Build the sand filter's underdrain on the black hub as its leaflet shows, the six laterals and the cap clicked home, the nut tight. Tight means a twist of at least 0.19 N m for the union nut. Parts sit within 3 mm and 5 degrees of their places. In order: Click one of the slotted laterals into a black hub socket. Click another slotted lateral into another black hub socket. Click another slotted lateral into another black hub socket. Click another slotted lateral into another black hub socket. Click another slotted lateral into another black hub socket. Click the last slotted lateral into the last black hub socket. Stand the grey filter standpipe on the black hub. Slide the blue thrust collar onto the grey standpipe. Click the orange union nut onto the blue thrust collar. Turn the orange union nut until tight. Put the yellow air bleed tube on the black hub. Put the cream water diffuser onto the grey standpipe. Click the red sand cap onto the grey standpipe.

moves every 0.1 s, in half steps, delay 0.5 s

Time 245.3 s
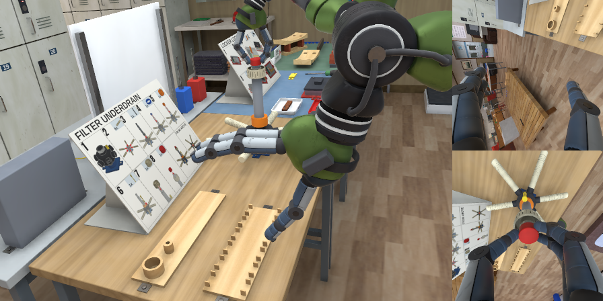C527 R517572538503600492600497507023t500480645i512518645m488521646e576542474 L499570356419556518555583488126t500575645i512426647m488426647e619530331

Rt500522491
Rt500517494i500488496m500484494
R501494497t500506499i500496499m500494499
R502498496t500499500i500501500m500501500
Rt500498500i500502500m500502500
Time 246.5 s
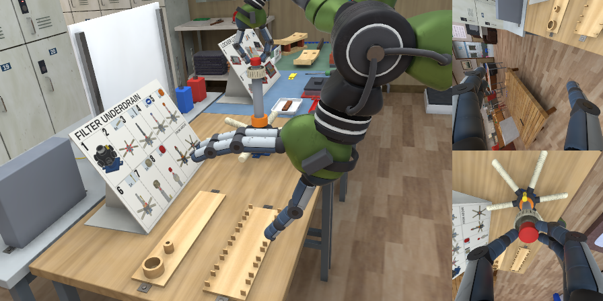C527 R517572539503600492600497507029t500476645i512521646m488524647e575542474 L499570356419556518555583488126t500575645i512426647m488426647e619530331

hold
R502490499t500492500i500508500m500508500
R503480498t500483500i500517500m500517500
R507462496503500501500t500482500i500518500m500518500
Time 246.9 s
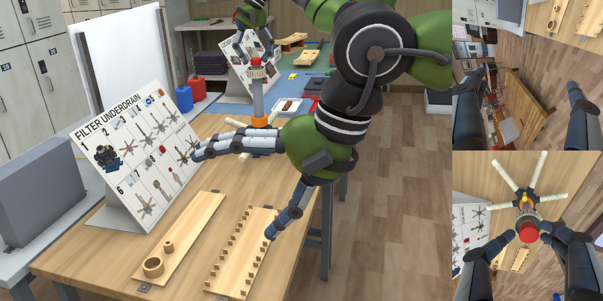C527 R517572539503600492600497507041t500471645i512528646m488528647e575542474 L499570356419556518555583488126t500575645i512426647m488426647e619530331

R514444492506502503500
R532424487516504507500
R548412479521508513500
R563408473528510516500
R566410470529512518500
R557426474524510514500
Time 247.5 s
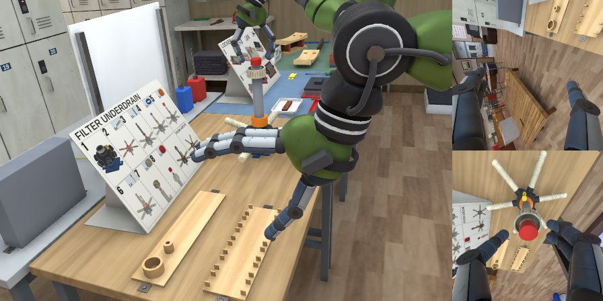C527 R517570538503600492600497507068t500457646i512542647m488542647e575542475 L499570356419556518555583488126t500575645i512426647m488426647e619530331

R542446481518508508500
R524470489
R511486496505502501500
hold
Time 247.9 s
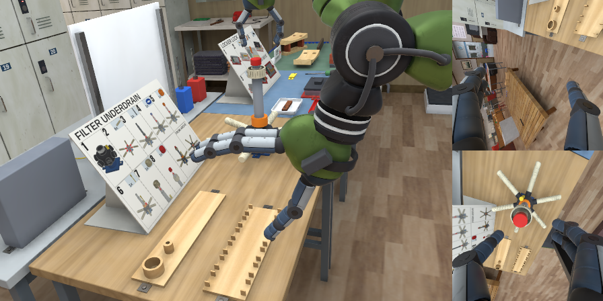C527 R523557537497600502600503504079t500451646i512547646m488547647e579544470 L499570356419556518555583488126t500575645i512426647m488426647e619530331

R502498499
hold
hold
hold
